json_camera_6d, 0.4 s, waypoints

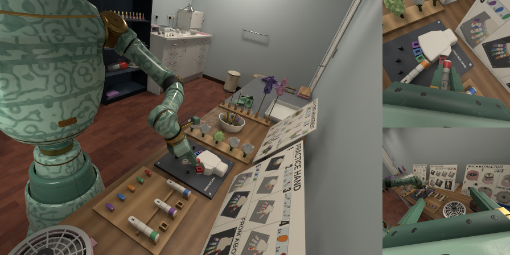R -435 17 227, 92 24 31, 15 51 -85, 110. L 8 116 728, 45 66 60, 23 56 -80, 17. Base. Camera 572, 18 -83 -53
{"right": {"position": [-0.435, 0.017, 0.227], "rotation": [0.357, -0.827, -0.435, 0.151, 0.510, -0.847], "gripper": 0.110}, "left": {"position": [0.008, 0.116, 0.728], "rotation": [0.861, -0.499, -0.099, 0.231, 0.557, -0.798], "gripper": 0.017}, "base": [0.000, 0.000, 0.000]}

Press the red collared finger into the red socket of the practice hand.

{"right": {"position": [-0.435, 0.017, 0.228], "rotation": [0.356, -0.827, -0.435, 0.151, 0.511, -0.846], "gripper": 0.110}, "left": {"position": [0.010, 0.118, 0.743], "rotation": [0.849, -0.525, -0.065, 0.286, 0.559, -0.778], "gripper": 0.000}, "base": [0.000, 0.000, -0.001]}
